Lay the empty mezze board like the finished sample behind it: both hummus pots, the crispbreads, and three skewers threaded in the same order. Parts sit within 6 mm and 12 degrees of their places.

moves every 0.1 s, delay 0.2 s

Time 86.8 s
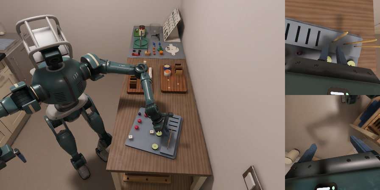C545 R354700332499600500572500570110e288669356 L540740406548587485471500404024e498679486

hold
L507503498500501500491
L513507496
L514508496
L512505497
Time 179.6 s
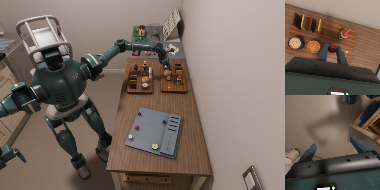C545 R354700332499600500572500570110e288669356 L559719548551586498496500400027e457675563

L499525501
L499529501
L499529500e501504499
L499526499e501506499
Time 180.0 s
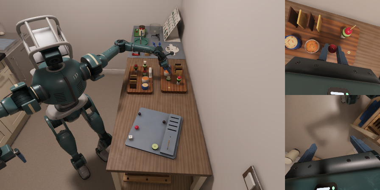C545 R354700332499600500572500570110e288669356 L559727548551586498496500400027e457675563

L500518500e502503499
L500510500
L499504500500500501500
hold
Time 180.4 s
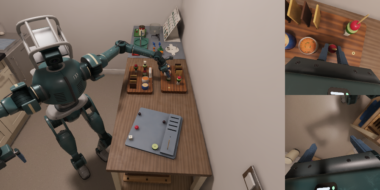C545 R354700332499600500572500570110e288669356 L558737548551586498496501400027e458677563

hold
hold
L500500500500500500511
hold
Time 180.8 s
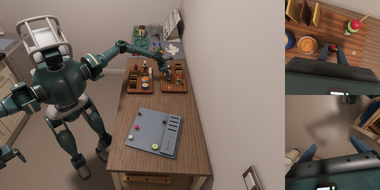C545 R354700332499600500572500570110e288669356 L558737548550587498496500400027e458677562

hold
hold
L499499500
L492493500
L485487500
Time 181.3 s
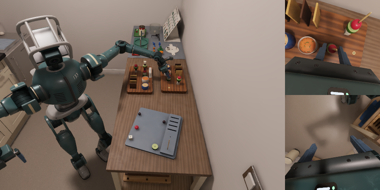C545 R354700332499600500572500570110e288669356 L558737548550587498496500400038e458677562

L479483498
L477482493
L477488480500501500500
L478495466500501500497e489499503
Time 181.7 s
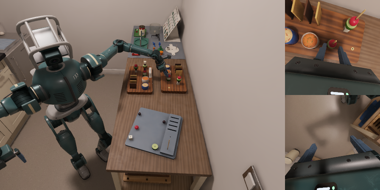C545 R354700332499600500572500570110e288669356 L552732548550586498496500400038e452676565

L476500457500502500500e494501502
L475501453e497500500
L473503453500502501500e501499499
L473505452500502501500e505500497
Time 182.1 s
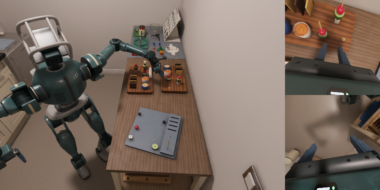C545 R354700332499600500572500570110e288670356 L544729537551586498495501400035e447675567

L474505452499502500500
L474505452499502500500
L474505452500502500500
L474505452500502500500
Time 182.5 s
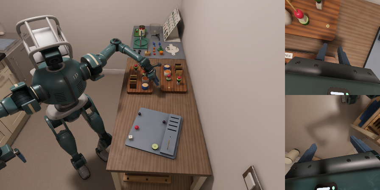C545 R354700332499600500572500570110e288669356 L531730514550586496492500400035e448675567

L474505452500502501500e528502486
L474505453500502501500e532503482
L474504453500502500500e536502478
L474504453500502500500
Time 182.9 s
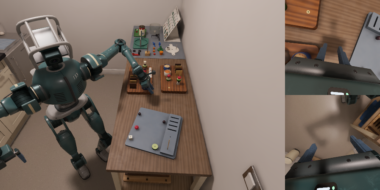C545 R354700332499600500572500570110e288670356 L519733493550586495489501401035e459674562

L474505453500502501500
L474506453499502501500
L475507453499502500500e540503454
L476509457500502500500e535503450
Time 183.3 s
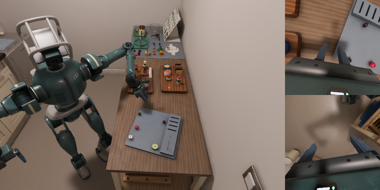C545 R354700332499600500572500570110e288670356 L508735472550587493486501401035e475676550

L483512468e525503460
L490515482e514503475
L496509493e505503489
Le501501498
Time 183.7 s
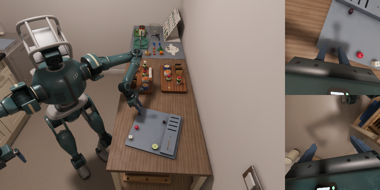C545 R354700332499600500572500570110e288669356 L498739454550587492483500401035e490677530

hold
hold
L500506501500501500500
L500511503500501500497
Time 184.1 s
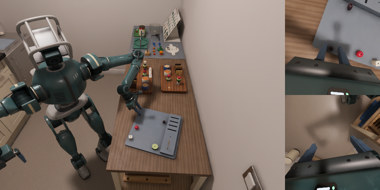C545 R354700332499600500572500570110e288669356 L497741452549587492483500401035e491678527

L500514503
L500514501500500500497
L499514500
L499511500
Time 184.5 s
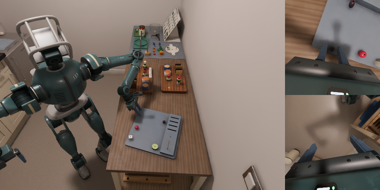C545 R354700332499600500572500570110e288669356 L497745453549586491483500402032e491679528

L500507500
hold
hold
L500500500500500500497
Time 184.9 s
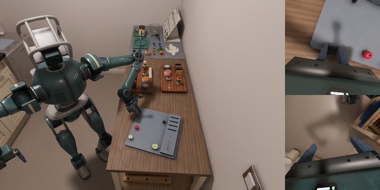C545 R354700332499600500572500570110e288669356 L497750453549586491483500402029e491680526

hold
L500500500500500500497
hold
L500500500500500500497
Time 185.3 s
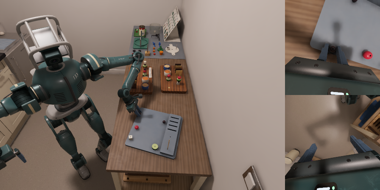C545 R354700332499600500572500570110e288669356 L497750453549586492483500402026e491680526

hold
L500500500500500500497
hold
L500499500500500500497
